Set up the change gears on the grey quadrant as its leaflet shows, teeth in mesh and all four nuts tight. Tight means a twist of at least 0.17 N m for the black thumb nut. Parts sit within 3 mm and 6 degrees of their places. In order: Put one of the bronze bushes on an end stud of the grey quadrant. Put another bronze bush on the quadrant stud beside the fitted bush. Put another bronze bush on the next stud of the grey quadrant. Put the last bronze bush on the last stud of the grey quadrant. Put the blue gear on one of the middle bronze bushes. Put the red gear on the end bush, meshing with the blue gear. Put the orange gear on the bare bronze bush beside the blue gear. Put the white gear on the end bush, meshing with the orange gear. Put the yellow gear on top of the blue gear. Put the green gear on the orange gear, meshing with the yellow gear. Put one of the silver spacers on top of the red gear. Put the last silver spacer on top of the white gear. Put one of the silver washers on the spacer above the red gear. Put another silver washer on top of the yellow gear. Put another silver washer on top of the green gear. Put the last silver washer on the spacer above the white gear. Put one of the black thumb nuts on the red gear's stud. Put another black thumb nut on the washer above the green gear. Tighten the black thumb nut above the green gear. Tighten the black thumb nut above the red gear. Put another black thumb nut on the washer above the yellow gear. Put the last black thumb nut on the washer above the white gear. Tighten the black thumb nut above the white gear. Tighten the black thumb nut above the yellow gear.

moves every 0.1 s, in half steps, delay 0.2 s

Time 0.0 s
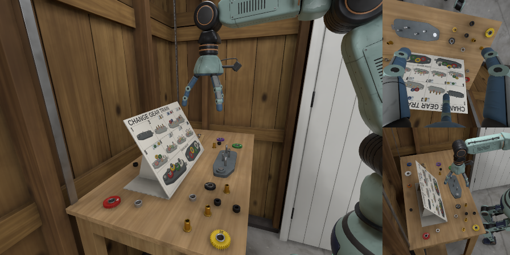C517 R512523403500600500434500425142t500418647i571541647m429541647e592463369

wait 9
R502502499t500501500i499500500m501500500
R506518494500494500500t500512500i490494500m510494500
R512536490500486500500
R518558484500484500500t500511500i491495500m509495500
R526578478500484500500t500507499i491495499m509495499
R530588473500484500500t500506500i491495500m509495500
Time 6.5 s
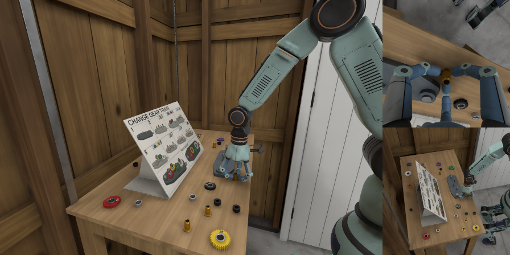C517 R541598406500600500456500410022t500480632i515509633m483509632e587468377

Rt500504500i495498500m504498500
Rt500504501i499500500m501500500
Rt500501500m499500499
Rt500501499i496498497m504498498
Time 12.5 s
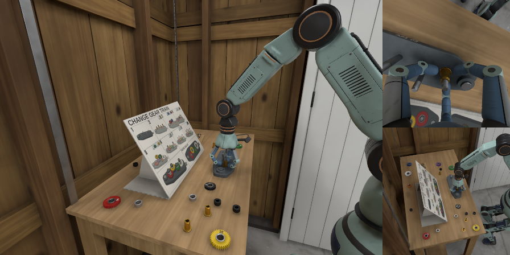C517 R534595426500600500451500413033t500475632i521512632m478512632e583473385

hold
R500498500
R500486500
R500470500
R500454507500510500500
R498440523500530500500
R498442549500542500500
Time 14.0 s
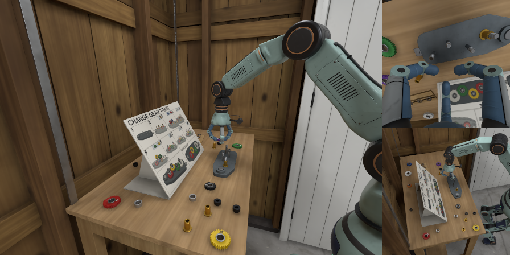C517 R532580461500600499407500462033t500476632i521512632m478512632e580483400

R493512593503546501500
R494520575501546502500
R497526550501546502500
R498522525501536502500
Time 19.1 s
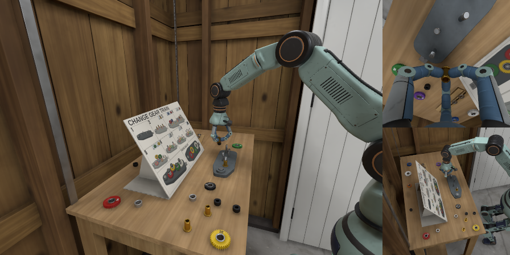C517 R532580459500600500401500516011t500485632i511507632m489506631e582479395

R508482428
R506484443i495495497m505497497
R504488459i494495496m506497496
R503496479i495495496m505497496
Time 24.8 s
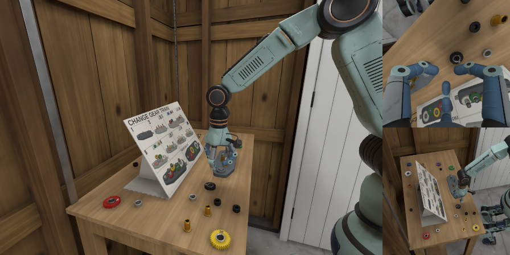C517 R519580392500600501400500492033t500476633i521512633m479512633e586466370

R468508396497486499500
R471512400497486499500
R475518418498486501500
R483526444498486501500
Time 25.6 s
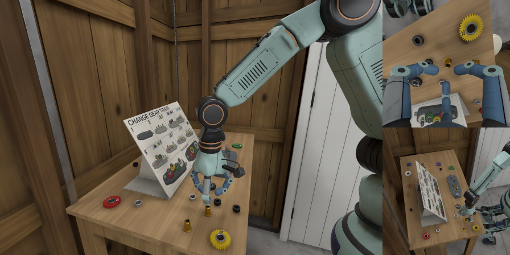C517 R509585362500600500404500473033t500476633i521512633m479512633e578469363

hold
hold
R497518499
R496536501
R496548501
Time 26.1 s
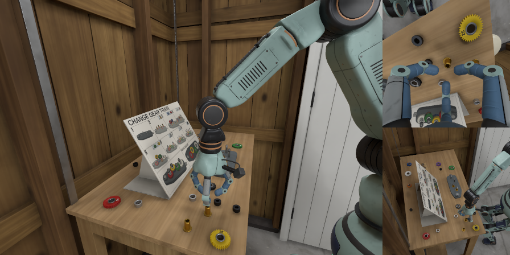C517 R509586362499600500404499473033t500476633i521512633m479512633e577469363

R497550499
R500542500
R500526500
R500512500
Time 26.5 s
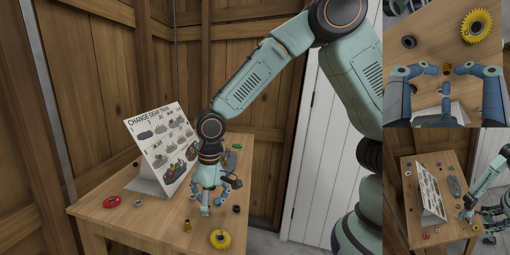C517 R508596362500600500404500473033t500476633i521512633m479512633e571473363

R500504500
hold
hold
Rt500506500i496497500m505498500
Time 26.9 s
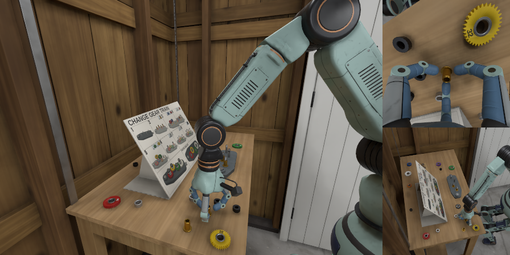C517 R508598362500600500404500473033t500476633i521512633m479512633e570474364

hold
Ri496497500m505498500
Rt500503500i495498500m504497500
Rt500503500i495498500m504497500
Rt500503500i495498500m504497500
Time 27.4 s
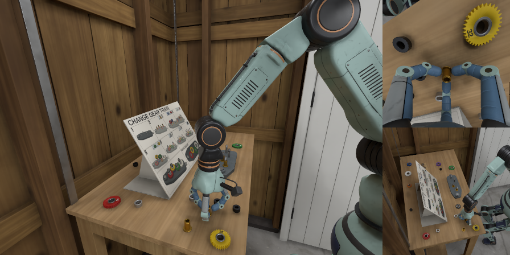C517 R508598362500600500404500473022t500482633i517509633m484510633e570474364

Rt500504500i495497500m505497500
Rt500504500i496497500m505497500
Rt500504500i500499500m501500500
Rt500501499i497498498m503499498
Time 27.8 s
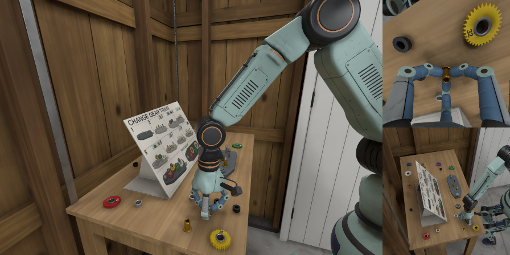C517 R508598362499600500404500473013t500485633i512507633m488507634e570474364

Rt500503497i494497495m506497495
Rt500504496i490495493m509494493
Rt500505496
Ri492496495m508496495
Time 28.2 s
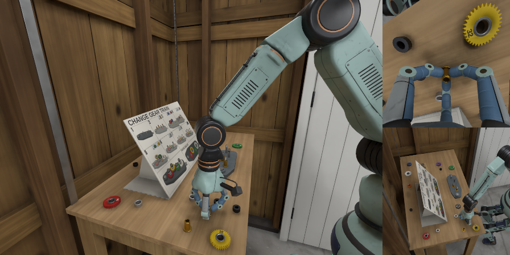C517 R508598362500600500404500473011t500486632i512507632m488507632e570474364

hold
hold
hold
hold
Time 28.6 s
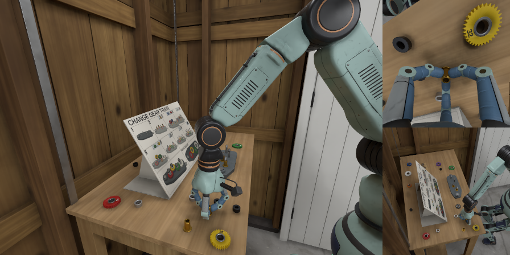C517 R508598362500600500404500473011t500486632i511507632m488506632e570474364

R500490500
R501480502
R504466507
R506456517
R515456541
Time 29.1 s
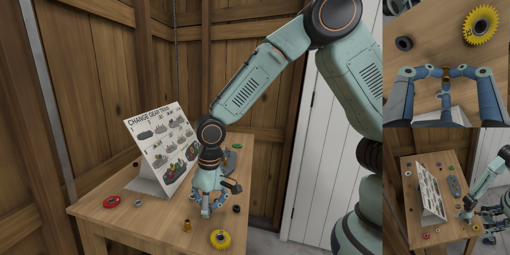C517 R508596362499600500404499473011t500486632i511507632m488506632e571473364

R525462565501500497500
R531470577
R532478582
R533484584
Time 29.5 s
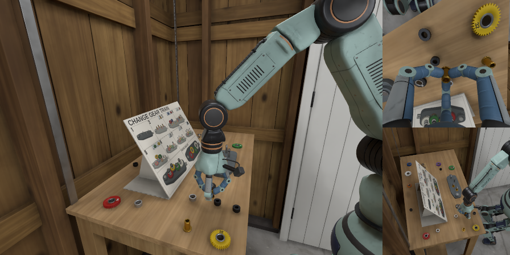C517 R513587373500600500404500473011t500486632i511507632m488506632e581468367

R531486585
R531488585
R531488585
R533488584
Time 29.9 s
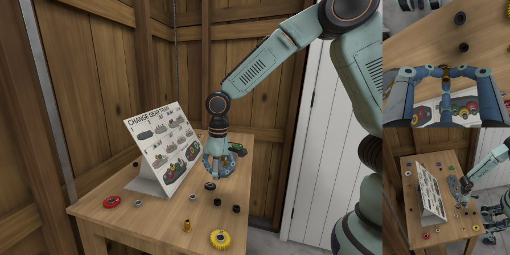C517 R519583389500600500404500473011t500486632i511507632m488506632e585467370

R534488585
R534488585
R531488585
R531488585
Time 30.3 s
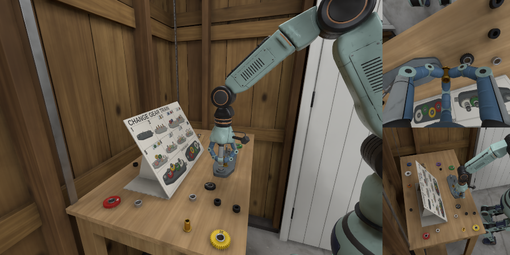C517 R527580409500600500404500473011t500486632i511507632m488506632e589466375

R531488585
R533488584
R533488584
R531488580
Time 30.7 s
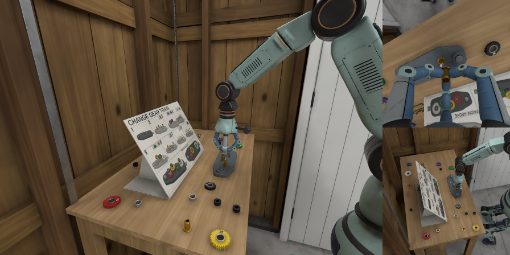C517 R534578428500600500404500473011t500486632i511507632m488506632e589468380

R529490574
R521492558
R515494541
R509498521
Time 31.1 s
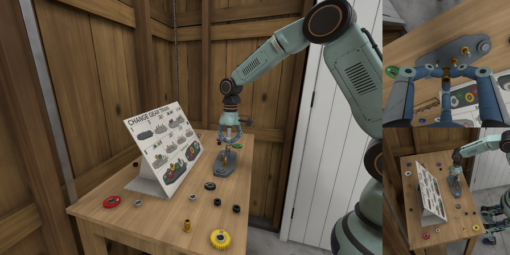C517 R541575444500600499404500473011t500486632i511507632m488506632e589470386

hold
R500500500
hold
hold
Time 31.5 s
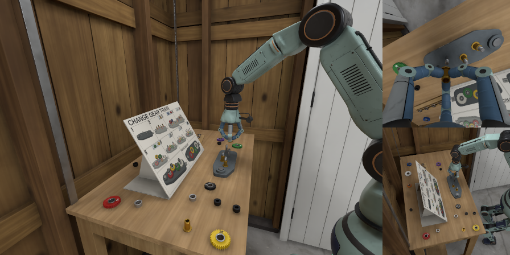C517 R542575448500600500404500473011t500486632i511507632m488506632e589471387

R499508498
R498520497
R496528498
R497528499
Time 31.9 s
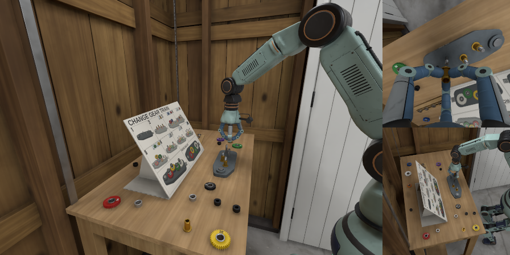C517 R542577448501600500404501473011t500486632i511507632m488506632e589471388

R499524498
R500518500
R500514500
R500514500
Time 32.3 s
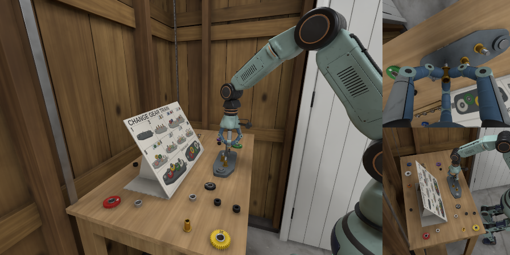C517 R542582448501600500404501473011t500486632i511507632m488506632e587473390

R500514500
R500516500
R500520500
R500524500
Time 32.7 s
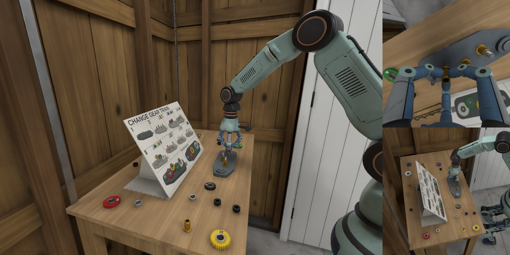C517 R542585448500600500404501473011t500486632i511507632m488506632e586474391

R500526500
R500526500
R500524500
R500522500
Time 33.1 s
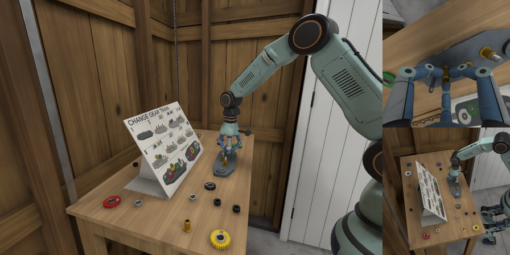C517 R542590448501600500404501473011t500486632i511507632m488506632e585475392

R500516500
R500512500
hold
hold
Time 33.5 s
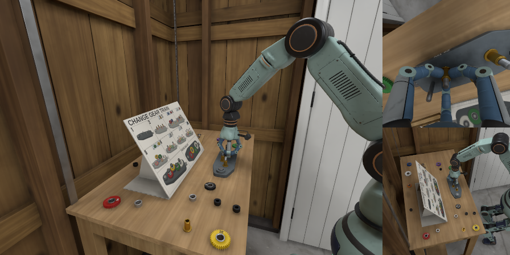C517 R542595448500600500404500473011t500486632i511507632m488506632e583477394

Rt500503498i495496497m506497496
Rt500501500i498499499m502499499
Rt500499500i501501500m499500500
Rt500497500i503502500m497502500
Rt500495500i504503500m496503500
Rt500489501i510506500m491506500
Rt500492500i508505500
Rt500495500i506503500m495503500
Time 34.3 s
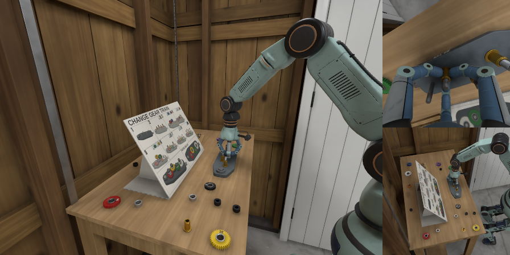C517 R542595448500600500404500473017t500483632i514508632m486508632e583477394

hold
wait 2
R500498500
R500492500
R500478500
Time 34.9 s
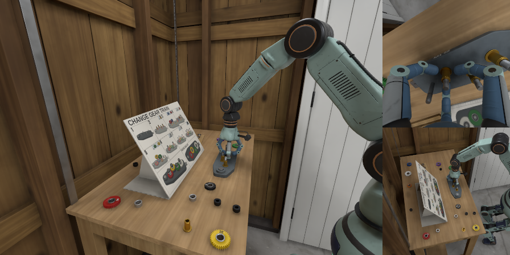C517 R542595448500600500404500473033t500475632i521512632m479512632e583477394

R498460497
R491444482500502500500
R483436463500506500500
R471450438500508500500
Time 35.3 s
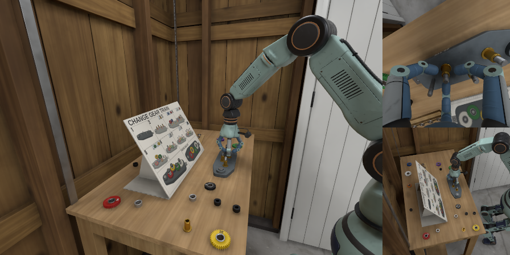C517 R541589447500600500404500474033t500475632i521512632m479512632e586474390

R460474416500508500500
R456490407498508501500
R455496405498506501500
R455500405498506501500
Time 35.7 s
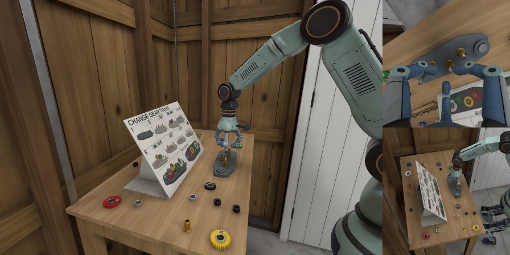C517 R536580435500600501402501478033t500475632i521512632m479512632e588470383

R454500404498508501500
R454502404497508499500
R455502405497508499500
R455502405498508501500
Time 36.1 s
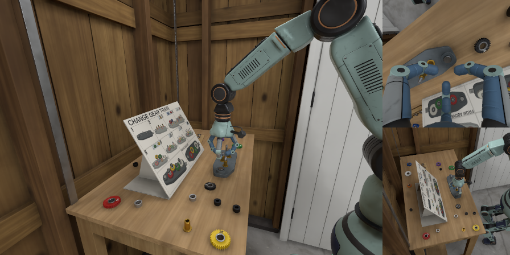C517 R524579412500600501401500485033t500475632i521512632m479512632e586467375

R455502405498508501500
R455502405498506501500
R452502405498506501500
R453502406498508501500
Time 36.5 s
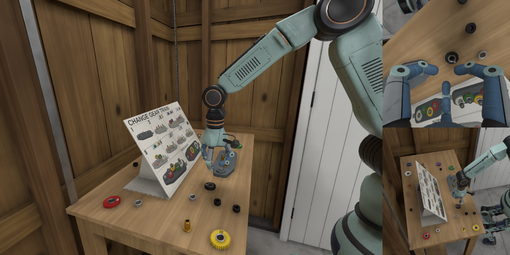C517 R514580391500600501400500491033t500475632i521512632m479512632e583468370

R455502405498508501500
R455502405498508501500
R454504408498508501500
R457510411498506501500
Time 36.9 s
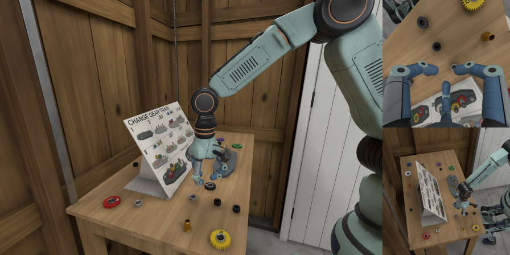C517 R504580370500600501400500496033t500475632i521512632m479512632e576470364

R460514416498506501500
R471520438498508501500
R483524463498508501500
R493516485
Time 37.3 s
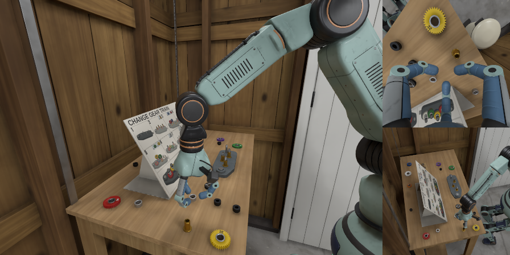C517 R495583352500600501400500502033t500475632i521512632m479512632e568474358

R498506497
hold
hold
hold
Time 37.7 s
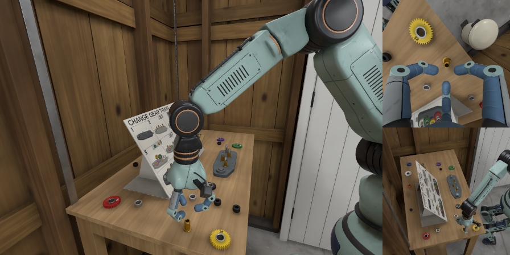C517 R494586349500600500400500504033t500475632i521512632m479512632e567475358

R498518501
R498538501
R498550501
R500550500
R502540499
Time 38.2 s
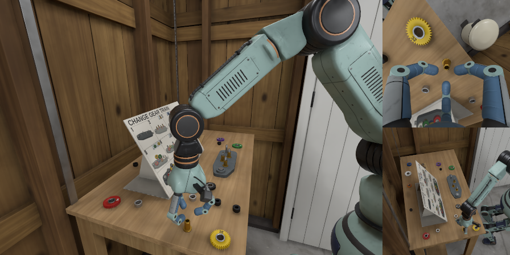C517 R493591349500600500400500504033t500475632i521512632m479512632e563478358

R502526499
R500512500500500500500
R500504500
hold
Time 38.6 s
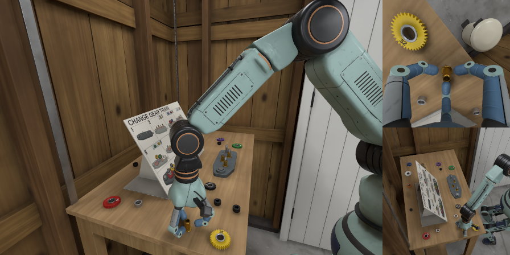C517 R494598349500600500400500504033t500475632i521512632m479512632e561480358

hold
Rt500506500i496498500m504498500
hold
Rm504498500
Rt500503500i496498500m504498500
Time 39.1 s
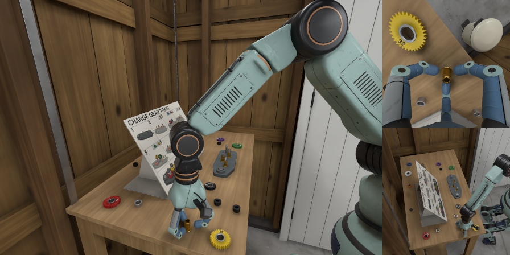C517 R494599349500600500400500504027t500479632i519511632m481511632e561480358

Rt500503500i496498500m504498500
Ri496498500m504498500
Rt500503500i496497500m504498500
Rt500504500i496497500m504497500
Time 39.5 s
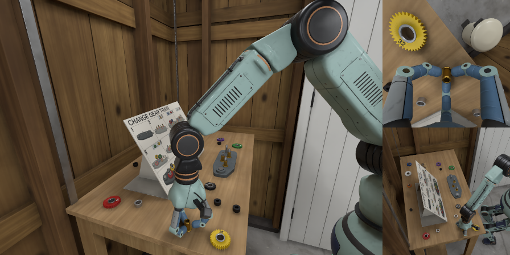C517 R494599349500600500400500504019t500483632i515509632m485509632e561480358

Ri496497500m504497500
Rt500504500i500501500m500499500
Rt500500499i498499498m502499498
Rt500502498i495497496m506497496
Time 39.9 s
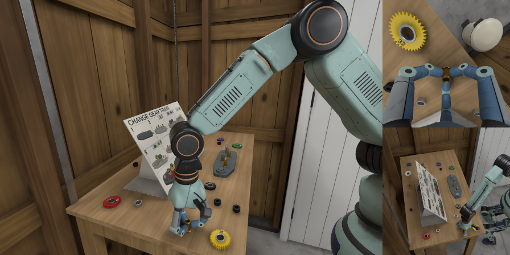C517 R494599349500600500400500504013t500486633i513507633m488507633e561480358

Rt500504496i491495494m509495494
hold
Rt500505497
Ri493496496m507497495
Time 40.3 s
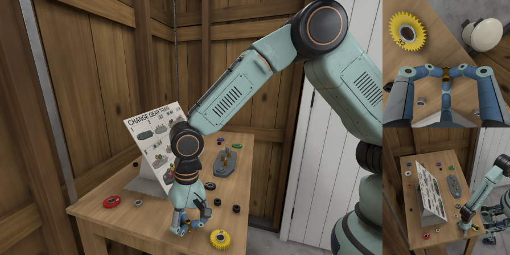C517 R494599349500600500400500504011t500486632i512506632m489506632e561480358

hold
hold
hold
hold
